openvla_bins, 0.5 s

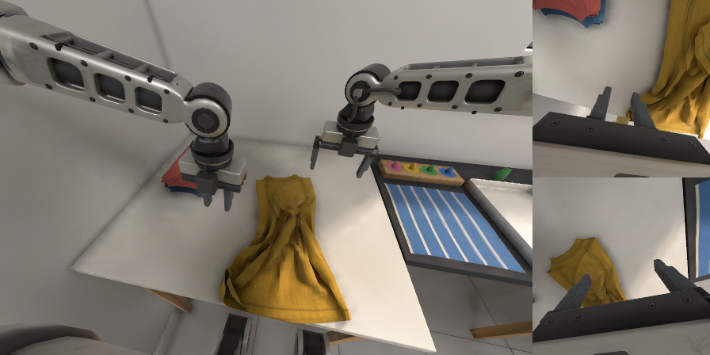R 186 -25 475, 1 68 74, 96 20 -20, 110. L -107 55 395, -13 72 68, 98 21 -5, 35. Base. Camera 438, 0 -71 -70

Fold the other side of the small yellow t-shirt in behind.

128 128 128 128 128 128 255 128 128 128 128 128 128 82 142 128 128
